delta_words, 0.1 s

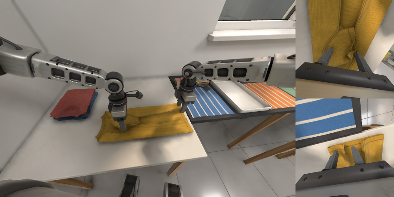R 176 402 341, 0 100 -6, 12 -6 -99, 42. L -111 407 256, 2 99 -12, 12 -12 -99, 70. Base. Camera 439, 0 70 71, 100 0 0

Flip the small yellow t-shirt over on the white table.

R right 1 down 1 near 8 tipnear 2 L right 1 near 7 tipaway 0 B500500500
